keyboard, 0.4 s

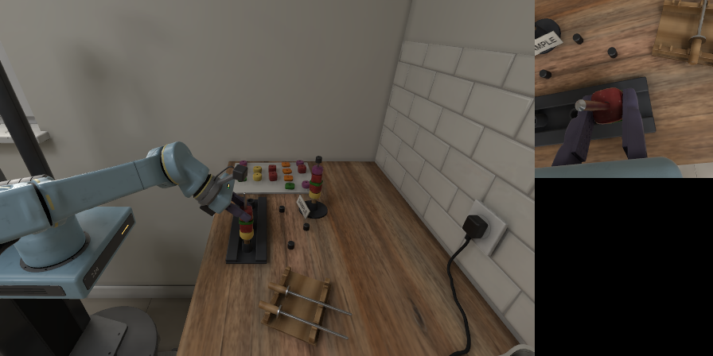R -48 377 481, 75 67 0, 0 0 -100, 28. Camera 503, 0 50 87, 100 -1 0

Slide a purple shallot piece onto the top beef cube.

> a1 z12
